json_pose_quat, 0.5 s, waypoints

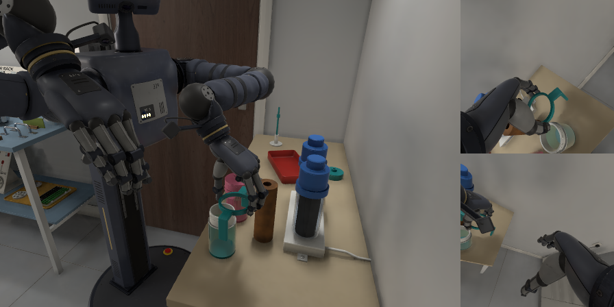R 425 -373 335, 0 0 -100, 100 0 0, 96, tips 15 -12 123, 21 106 124, 4 106 125, -13 107 122, -28 104 102. L 511 -163 183, 0 1 -100, -100 2 0, 65, tips 15 -6 125, 24 -86 126, 6 -86 125, -10 -40 58, -21 -40 53. Base. Camera 749 -592 524, -46 78 -42, 86 51 1
{"right": {"position": [0.425, -0.373, 0.335], "rotation": [0.001, -0.708, -0.707, 0.000], "gripper": 0.096, "thumb": [0.015, -0.012, 0.123], "index": [0.021, 0.106, 0.124], "middle": [0.004, 0.106, 0.125], "ring": [-0.013, 0.107, 0.122], "little": [-0.028, 0.104, 0.102]}, "left": {"position": [0.511, -0.163, 0.183], "rotation": [0.003, -0.699, 0.715, 0.001], "gripper": 0.065, "thumb": [0.015, -0.006, 0.125], "index": [0.024, -0.086, 0.126], "middle": [0.006, -0.086, 0.125], "ring": [-0.010, -0.040, 0.058], "little": [-0.021, -0.040, 0.053]}, "base": [0.000, 0.000, 0.000]}

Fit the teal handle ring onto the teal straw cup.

{"right": {"position": [0.425, -0.373, 0.334]}, "left": {"position": [0.461, -0.133, 0.192], "rotation": [0.003, -0.700, 0.714, 0.003], "gripper": 0.050, "thumb": [0.016, -0.024, 0.124], "index": [0.023, -0.077, 0.126], "middle": [0.006, -0.077, 0.124], "ring": [-0.010, -0.042, 0.056], "little": [-0.021, -0.041, 0.051]}}
